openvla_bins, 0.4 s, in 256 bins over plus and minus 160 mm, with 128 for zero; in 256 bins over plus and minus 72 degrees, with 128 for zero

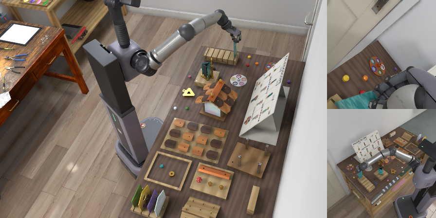R 436 -415 2036, 13 62 77, 92 22 -34, 0, tips 13 34 104, 20 46 105, 5 46 105, -8 34 54. Base. Camera 1527, -13 -63 -77

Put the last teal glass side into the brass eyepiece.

91 134 108 127 128 128 0 128 128 128 127 127 128 127 127 128 128 128 126 128 128 128
